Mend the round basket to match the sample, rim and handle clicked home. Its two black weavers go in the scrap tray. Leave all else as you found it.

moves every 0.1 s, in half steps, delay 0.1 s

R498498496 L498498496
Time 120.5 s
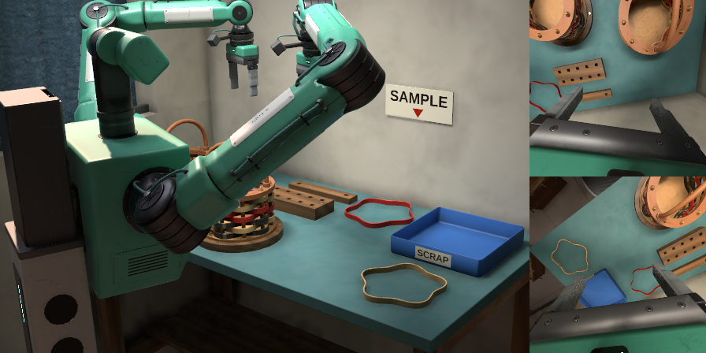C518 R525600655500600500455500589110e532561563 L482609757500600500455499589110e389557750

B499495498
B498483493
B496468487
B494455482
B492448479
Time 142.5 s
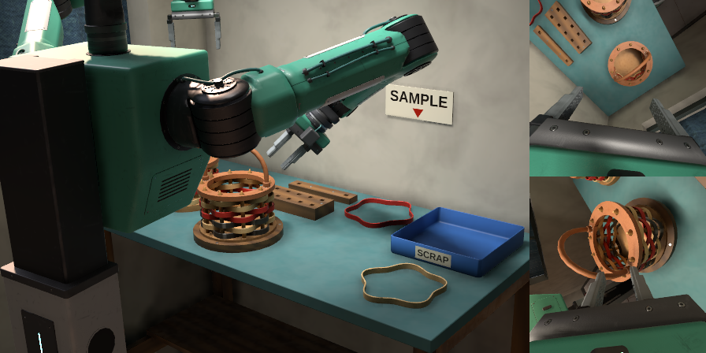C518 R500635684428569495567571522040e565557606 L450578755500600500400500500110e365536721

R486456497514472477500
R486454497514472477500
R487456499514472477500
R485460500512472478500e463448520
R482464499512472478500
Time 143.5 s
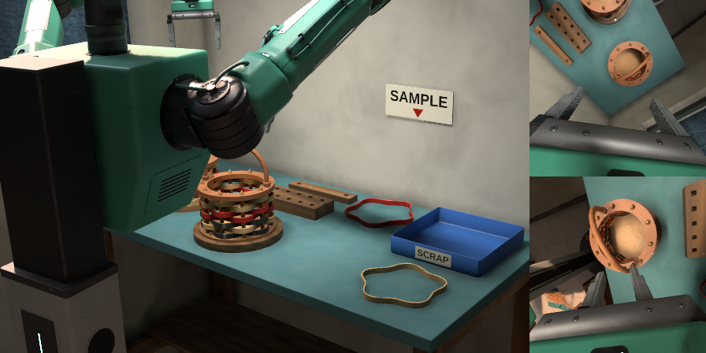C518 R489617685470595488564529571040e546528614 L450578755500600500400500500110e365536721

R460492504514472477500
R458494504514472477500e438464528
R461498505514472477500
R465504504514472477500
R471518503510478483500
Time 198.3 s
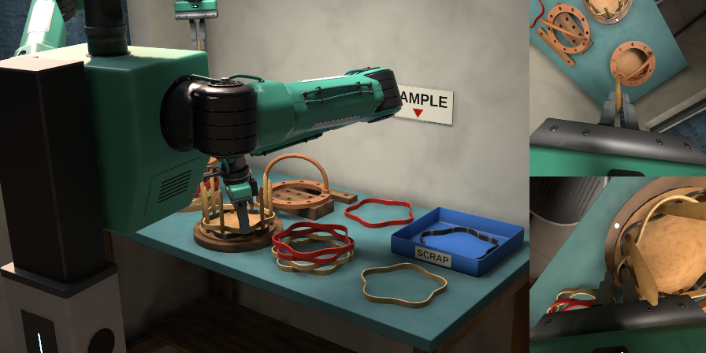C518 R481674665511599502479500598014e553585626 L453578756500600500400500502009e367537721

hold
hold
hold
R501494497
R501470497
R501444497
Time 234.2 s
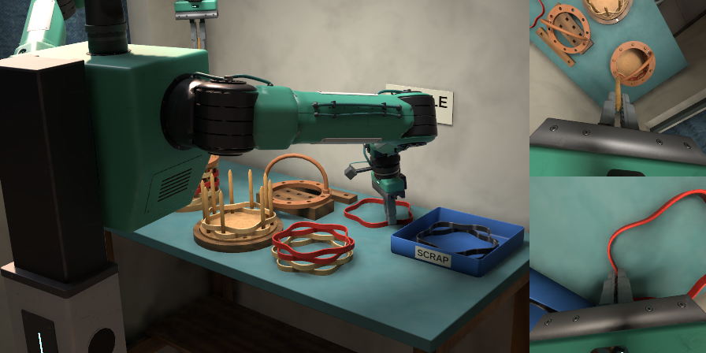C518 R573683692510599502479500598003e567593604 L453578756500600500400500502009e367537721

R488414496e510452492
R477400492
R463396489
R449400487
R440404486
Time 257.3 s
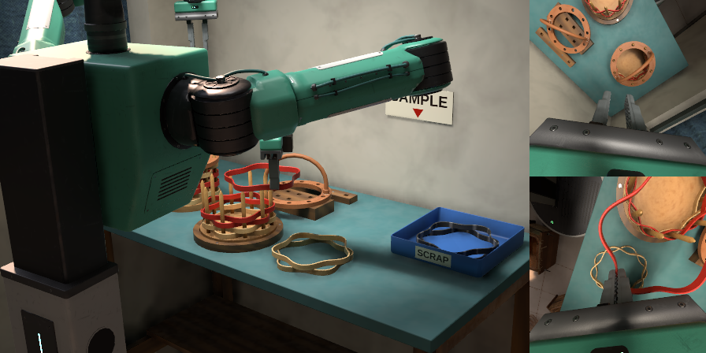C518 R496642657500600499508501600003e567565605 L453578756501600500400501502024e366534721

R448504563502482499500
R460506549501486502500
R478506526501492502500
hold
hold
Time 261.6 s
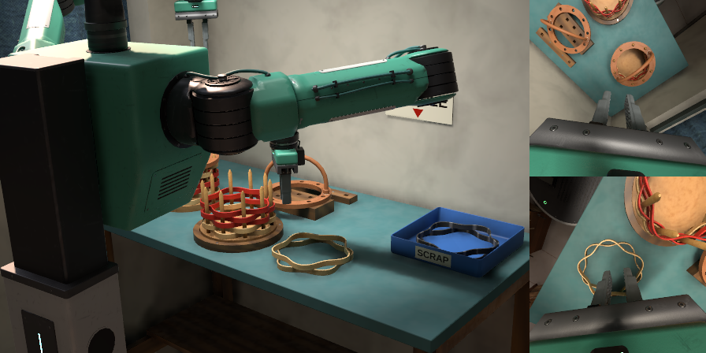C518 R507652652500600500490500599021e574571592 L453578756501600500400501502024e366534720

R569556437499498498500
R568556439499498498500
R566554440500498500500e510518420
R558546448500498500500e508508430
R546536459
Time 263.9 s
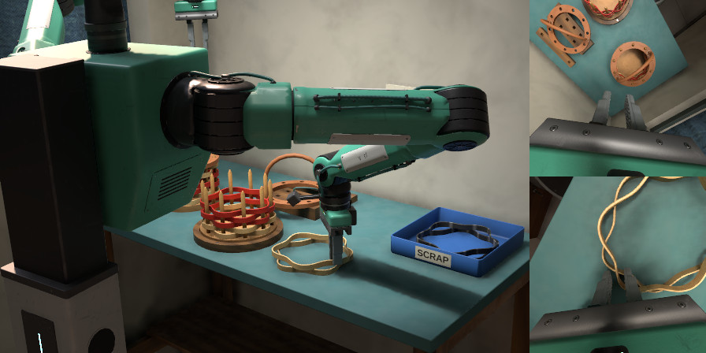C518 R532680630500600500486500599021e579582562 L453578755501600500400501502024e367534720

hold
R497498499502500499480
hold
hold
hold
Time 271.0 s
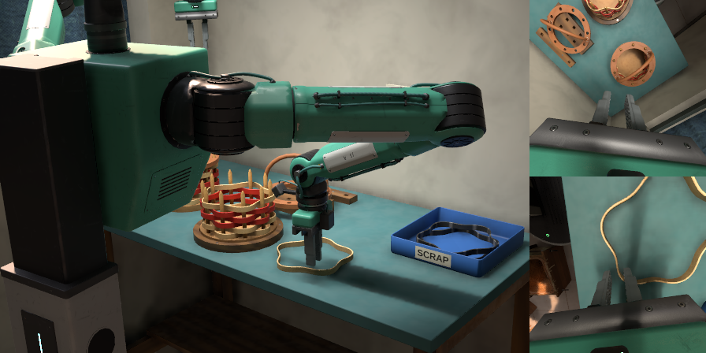C518 R520678626500600500548500587021e579582567 L453578755501600500400501502024e367535721

R499528498
R499516498
hold
hold
R497498499500500500480
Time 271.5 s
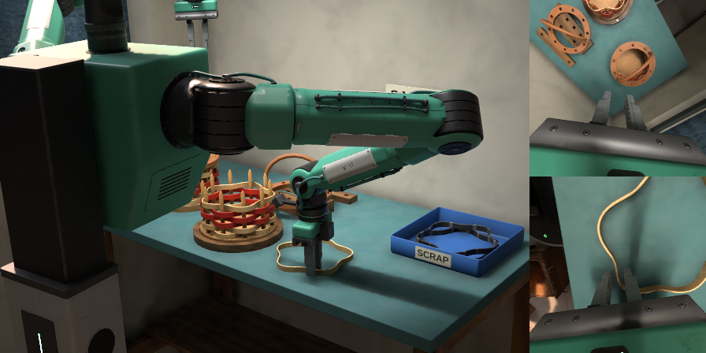C518 R519684626500600500548500587021e578585569 L453578755501600500400501502024e367535721

hold
hold
hold
R499494498
R500470500500498500500
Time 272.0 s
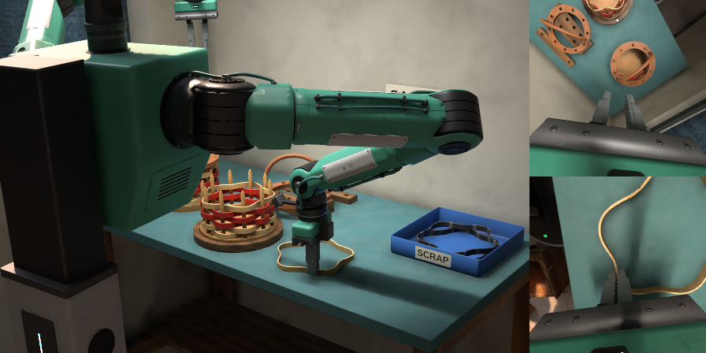C518 R519684626500600500548500587003e578585569 L453578756501600500400501502024e367535721

R498440501500494500500e505462491
R493414505500486500500e503448497
R489400511500482500500e501444502
R485396517498480501500e499444507
R482398525498480501500e498444516
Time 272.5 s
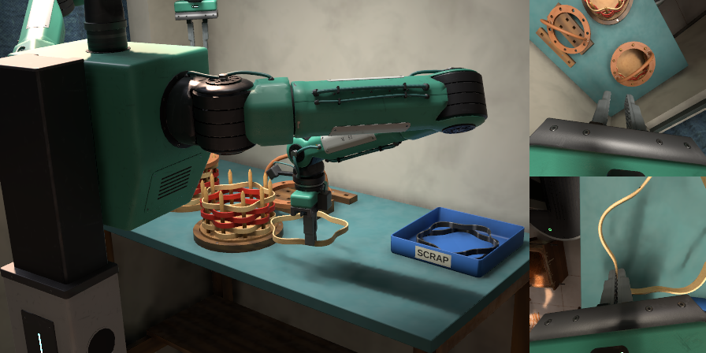C518 R518661629500600500537500593002e579572568 L453578755501600500400501502024e366534721

R472406536500478500500e493450535
R462416548500478500500e485452563
R449440565500478500500e479464589
R441464577500478500500e471476607
R437486583500478500500e462492616
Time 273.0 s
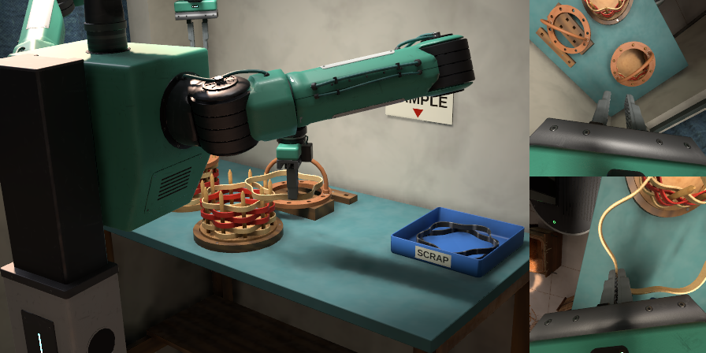C518 R508643641500600499519500598002e576562580 L453578755501600500400501502024e367535721

R435496583501478502500e458500608
R433500584503480501500
R436500581502482499500
R444504569502484499500
R457506553503486501500
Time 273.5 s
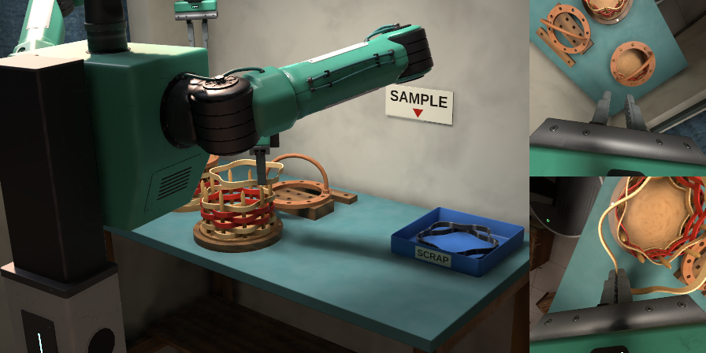C518 R490642664501600499500501600002e564561609 L453579756501600500400501502024e366535721

R477506529
hold
R501498497
hold
hold
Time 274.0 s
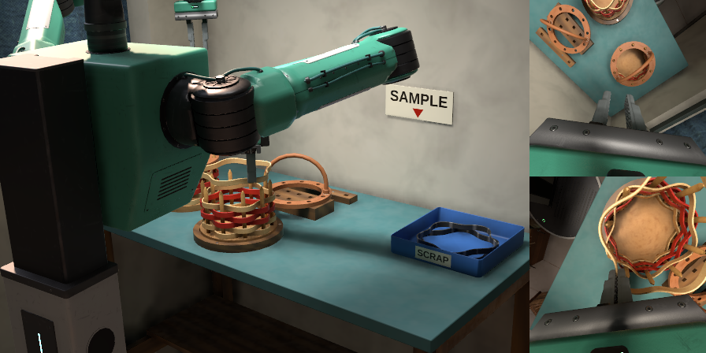C518 R486643670500600500496500600002e559563617 L453578755501600500400501502024e366535721

hold
R501500497
R502500495
hold
R501498497
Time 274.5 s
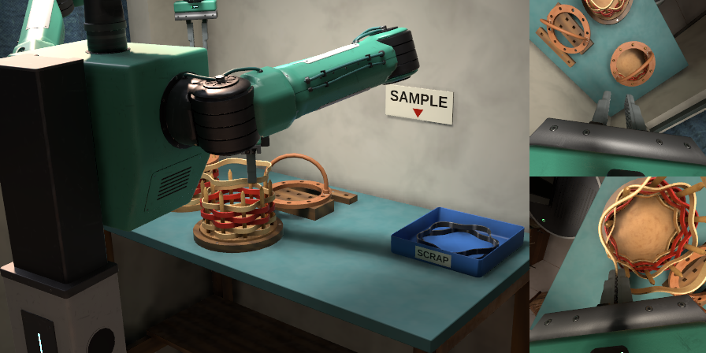C518 R486644669500600500496500600002e559563617 L452579756501600500400501502024e366535721

hold
hold
R498514496500496500500
R497530497500494500500
R497542497e494520511
R499544498
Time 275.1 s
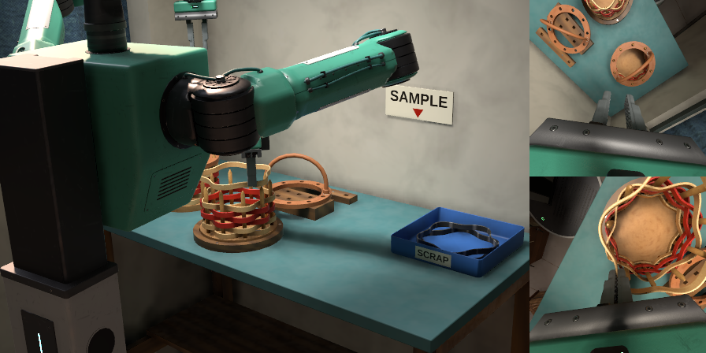C518 R486647669500600500493500600002e559565618 L452579756501600500400501502024e366535721

R501540497
R500530496
R500516496
R499504498
hold
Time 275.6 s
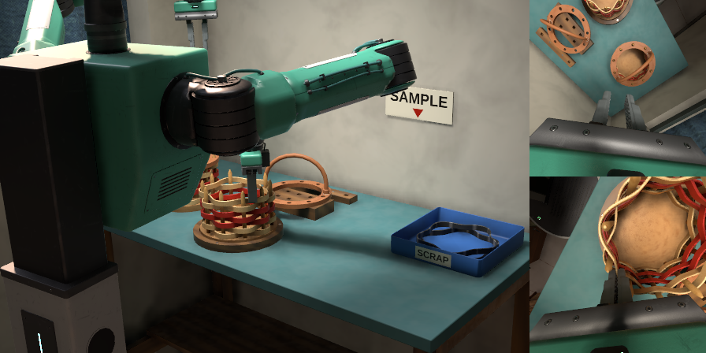C518 R486656670500600500493500600002e558570619 L453578756501600500400501502024e366535721

hold
R501498497500500500512
hold
hold
hold
R499494498
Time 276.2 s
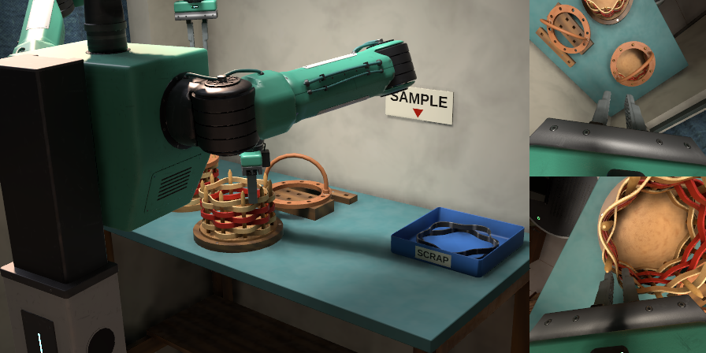C518 R486656670500600500493500600014e558570619 L453579756501600500400501502024e366535721

R499470498
R499442498
R501424502500504500500
R507420512500506500500
R523442545500510500500
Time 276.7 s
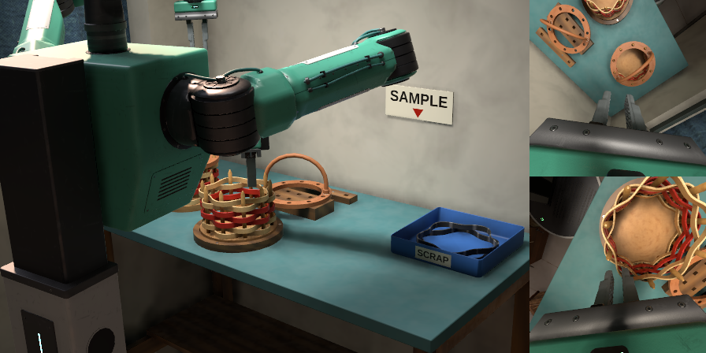C518 R486644670500600500495500600014e559564618 L453579756501600500400501502024e366535721

R537470578500514500500e485490517
R543494593500514500500e482504525
R547502597500514500526e476512532
R546504596500514500500
R546504594502512499500
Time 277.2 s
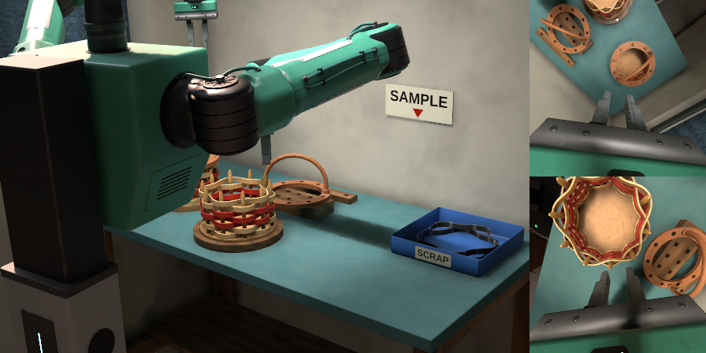C518 R496638693500600499507501600038e555562622 L453579756501600500400501502024e366535721

R546504596501512497500
R547504597501514497500
R544506596502514499500
R545506592502512499500
R539510579502510499500
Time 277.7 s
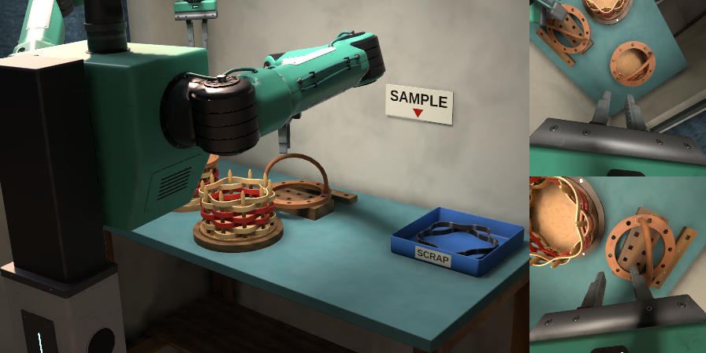C518 R509640722500600499520501598040e542569636 L452579756501600500400501502024e366535721

R530512561502508499500
R518508534501506497500
hold
R501498497504500498500
hold
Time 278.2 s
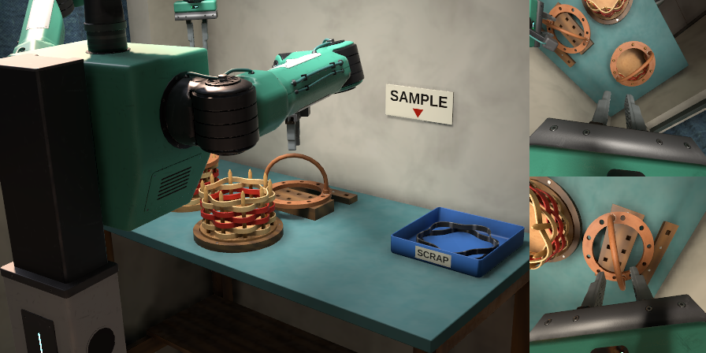C518 R514642731500600499525501597040e535572641 L452579756501600500400501502024e366535721

hold
R501510497
R501522497
R500532496
R500538496
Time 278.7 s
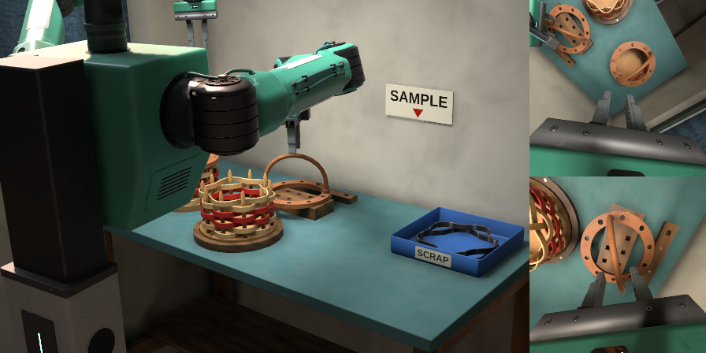C518 R514645731501600500525500597040e536573641 L452579756501600500400501502024e366535721

R500534496
R500526496
R500514496
hold
hold
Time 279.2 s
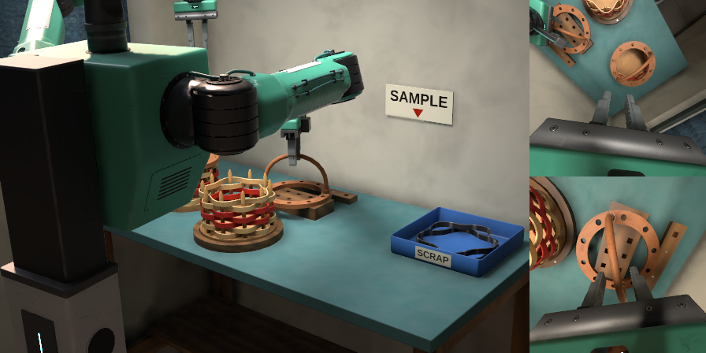C518 R514652731500600500525500597040e535578641 L452579756501600500400501502024e366535721

R501498497500500500460
hold
hold
hold
hold
hold
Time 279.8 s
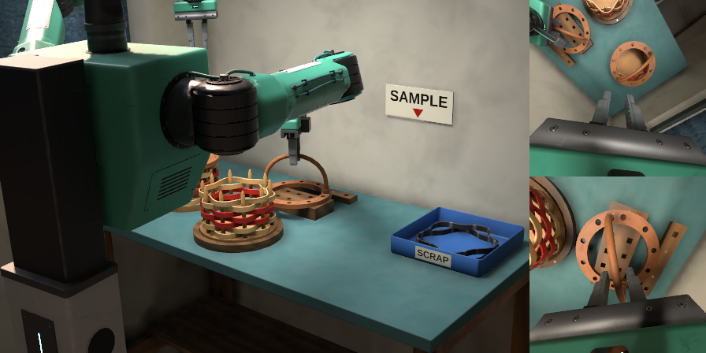C518 R514652731500600500525500597017e535578641 L452579756501600500400501502024e366535721

hold
hold
R500482496
R500454496500502500500
R495424493500504500500
R488404486500506500500
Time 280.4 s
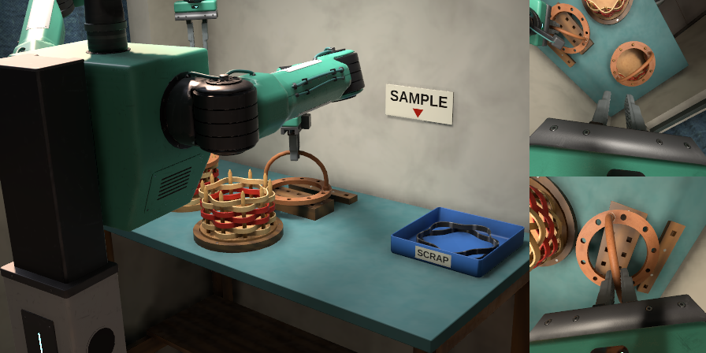C518 R514648731500600500525500597011e535575641 L453579756501600500400501502024e366535721

R482396477500506500500e509442490
R476398469500506500500e511438485
R464412454501508502500
R449432441501508502500
R438456428500508500500
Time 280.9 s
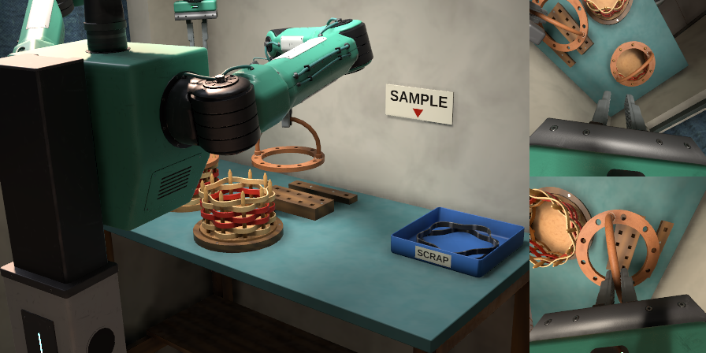C518 R508623724501600500531500595011e540560636 L452579756501600500400501502024e366535721

R432476420500508500500
R429486417498506501500
R429490417498506501500
R434492426500506500500e504480490
R443494435501506502500e501482493
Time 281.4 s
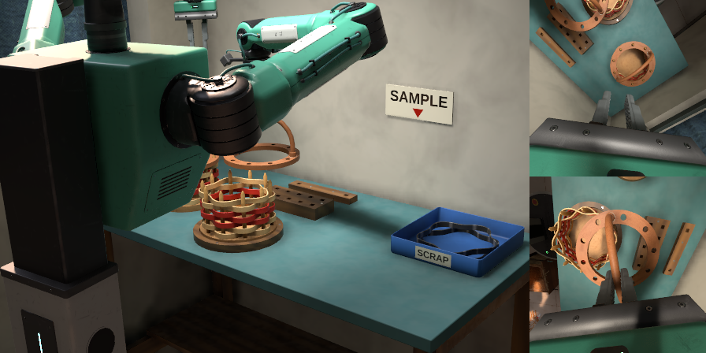C518 R488616702501600500538500593011e546550628 L452579756501600500400501502024e366535721

R461496453
R483496479
R497498493498500501500
hold
hold
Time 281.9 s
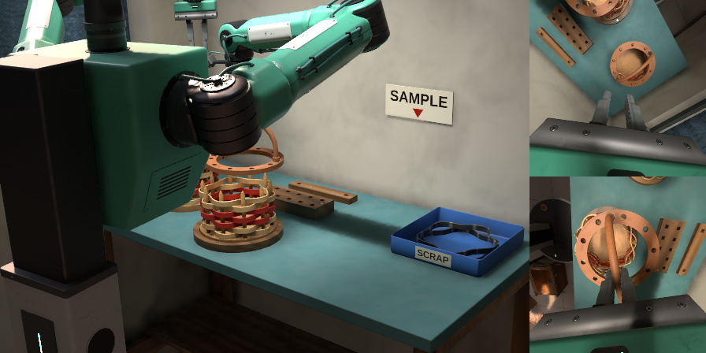C518 R482616694500600500540500592011e546548627 L452579756501600500400501502024e366535721

hold
R483500481
R471506467
R471516467
R478526474
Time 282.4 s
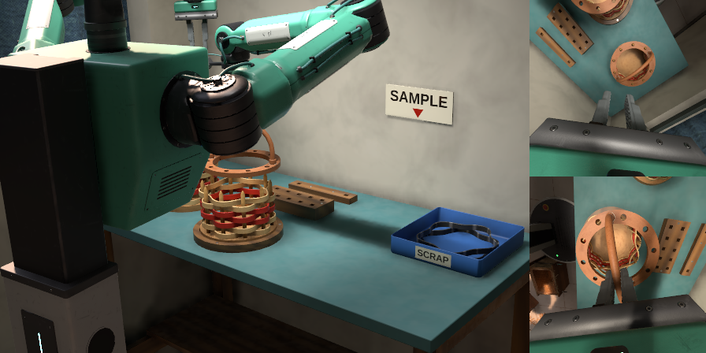C518 R478617690500600500540500592011e546548628 L452579756501600500400501502024e366535721

R489532483
R497532493
R501528497
R501526497
R500522496
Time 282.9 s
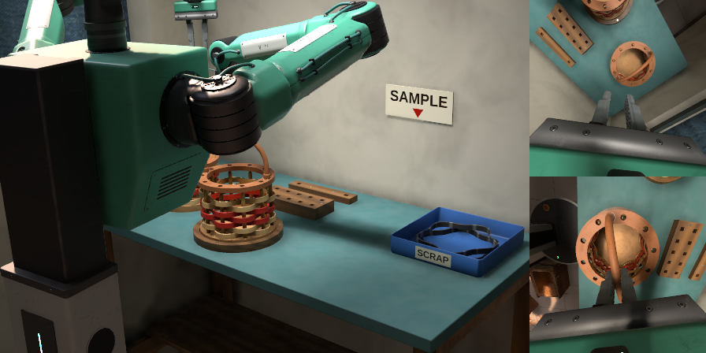C518 R476625688500600499540501592011e546552629 L453579756501600500400501502024e366535721

R500520496
R501512497
hold
hold
R501506497
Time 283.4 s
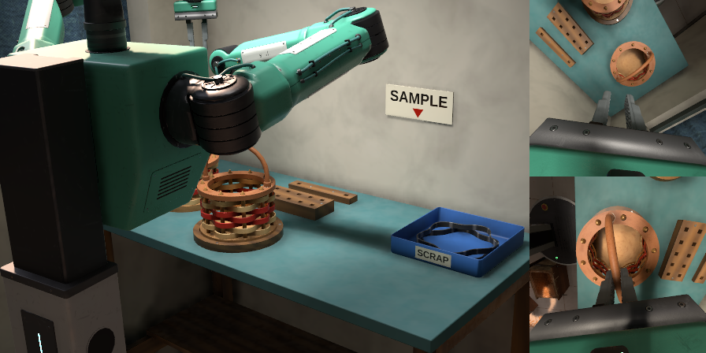C518 R476629688500600499540501592011e546555630 L452578756501600500400501502024e366535721

R501512497
R501516497
R502522499
R502522499
R502518499
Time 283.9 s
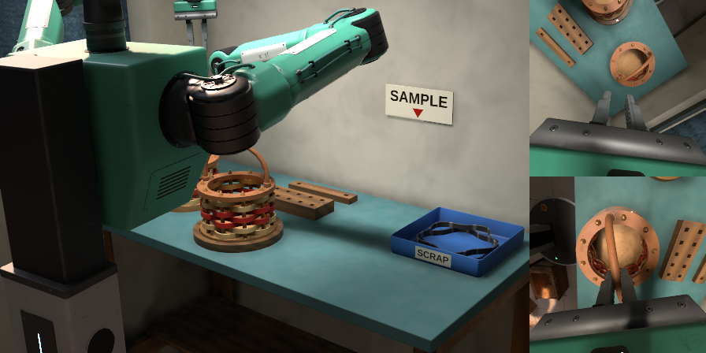C518 R475630687500600500540500592011e546555630 L452578755501600500400501502024e367535721

R502510499
R502500499
R502492499e499492498
R502484499
R501484497
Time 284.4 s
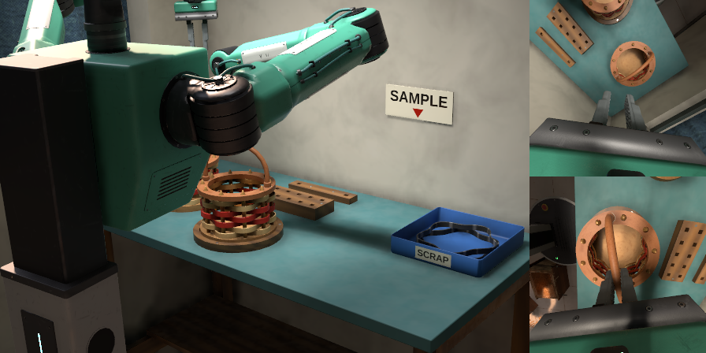C518 R476630688500600499540501592011e546555630 L453579756501600500400501502024e367535721

hold
hold
R500492496
hold
hold
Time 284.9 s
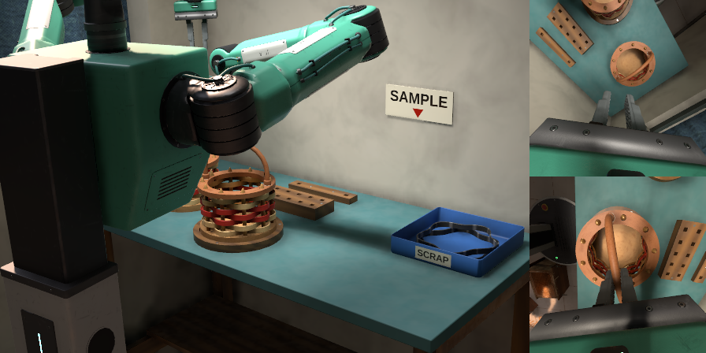C518 R476629688500600499540500592011e546554630 L453578756501600500400501502024e366535721

R499500498
R499506498502500499539
R500506496
hold
hold
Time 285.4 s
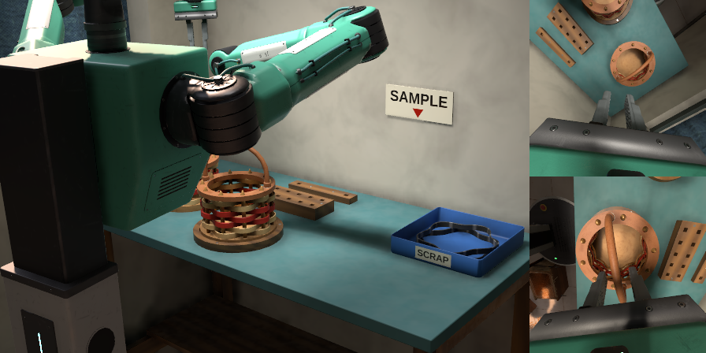C518 R476630688500600500540500592050e546554630 L452578756501600500400501502024e366535721

R501494497
R499472498
R500448496
R501426491
R500414480
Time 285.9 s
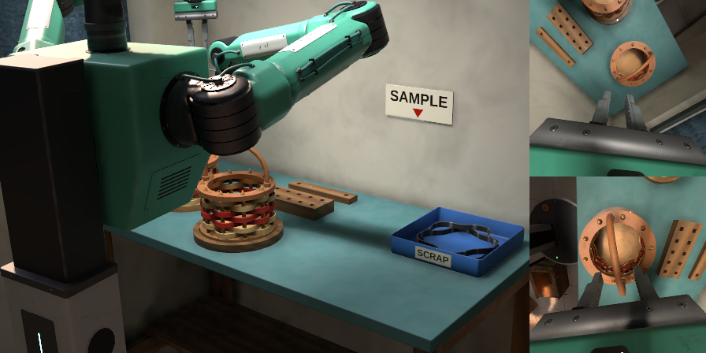C518 R476622688500600500540500592050e546551629 L452579756501600500400501502024e366535721

R500426452
R501448424e525464457
R504466410e530472453
R505476407e530480453
R502482417498500501500e526486459
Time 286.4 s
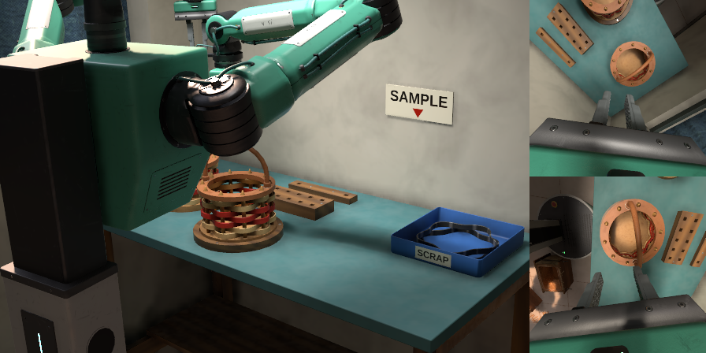C518 R476607671501600501540499592050e551541619 L452578756501600500400501502024e366535721

R501484435
R502490462
R500498485
hold
hold
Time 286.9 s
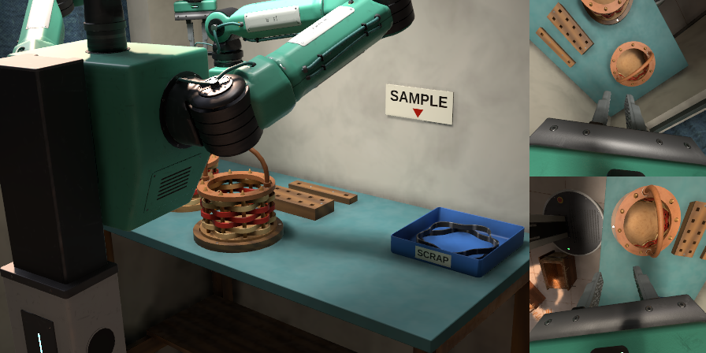C518 R477605660500600500540500592050e555538612 L452579756501600500400501502024e366535721

hold
hold
hold
hold
hold
